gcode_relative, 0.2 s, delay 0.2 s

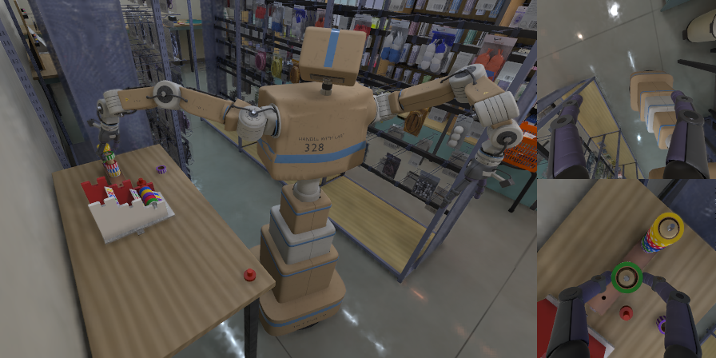R -313 -806 136, -21 -30 -93, -82 57 0, 38, tips 0 -27 146, 0 27 147. L 453 280 235, 0 0 -100, 0 -100 0, 126, tips 0 75 146, 0 -74 147. Base. Camera 830 -544 772, -74 31 -60, 35 93 5

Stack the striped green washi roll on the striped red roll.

T1 G91 G1 X0.1 Y0.1 Z-5.3 A0.0 B0.0 C0.0 S22.7
